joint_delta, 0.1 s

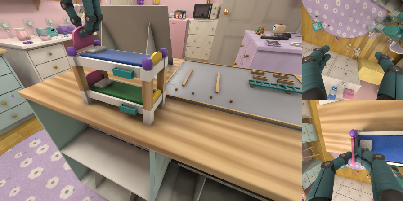R joints 90 62 -73 93 -96 77 31, 568 -217 1015, 31 3 -95, -89 -35 -30, 1, tips 0 -8 145, 12 10 146, -12 9 147. L joints 57 111 -33 123 -64 93 -104, 300 389 1097, 0 0 -100, -76 -65 0, 112, tips 0 66 145, 12 -64 147, -12 -64 147. Torso joints 485. Base. Head -46 35. Camera 170 -63 1058, 57 -59 -57, -72 -70 0

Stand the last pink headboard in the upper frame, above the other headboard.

R497502499507492495505499t500513494i500491497m500490496 L500500499500500499499501t500500500i500499500m500499500 B500500500
